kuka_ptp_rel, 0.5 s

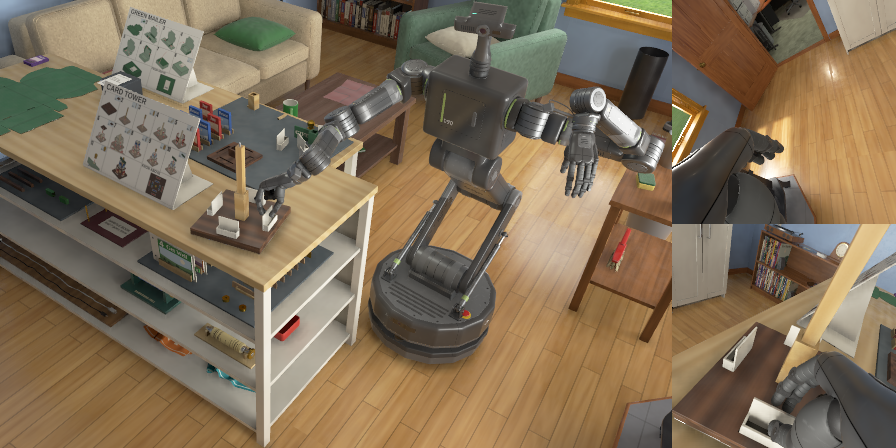R joints 76 17 -56 50 14 -86 100, 729 -274 73, 31 3 -95, 33 -94 8, 13, tips 15 33 124, 24 60 125, 6 61 125, -10 40 59, -22 41 53. L joints 112 101 -59 135 88 -108 57, 277 429 293, 0 0 -100, -86 -50 0, 96, tips 15 12 123, 21 -106 124, 4 -106 125, -13 -107 122, -28 -104 102. Torso joints 234. Base. Camera 1833 759 1183, -65 -46 -60, -62 79 7

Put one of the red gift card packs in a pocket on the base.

R: PTP_REL {A1 0.46, A2 3.56, A3 1.26, A4 7.46, A5 1.49, A6 -5.46, A7 -2.69}
R: GRIP(13.4)
R: SET_ring({ring_x 0.1, ring_y 0.1, ring_z 2.8})
R: SET_little({little_x -0.1, little_y -0.6, little_z 2.5})
